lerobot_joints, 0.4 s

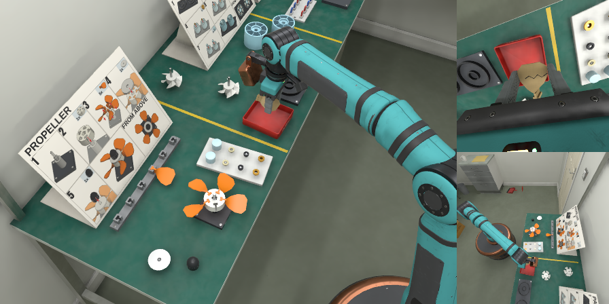R joints 29 13 88 0 79 -28, 700 -349 921, 0 0 -100, 1 100 0, 51. Camera 395 512 1920, 27 -52 -81, -87 -49 2
{"j1.pos": 28.6, "j2.pos": 13.0, "j3.pos": 88.1, "j4.pos": -0.2, "j5.pos": 78.6, "j6.pos": -28.0, "grip.pos": 46}

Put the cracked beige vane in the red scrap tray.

{"j1.pos": 30.8, "j2.pos": 15.1, "j3.pos": 89.8, "j4.pos": 0.1, "j5.pos": 75.0, "j6.pos": -31.9, "grip.pos": 37}
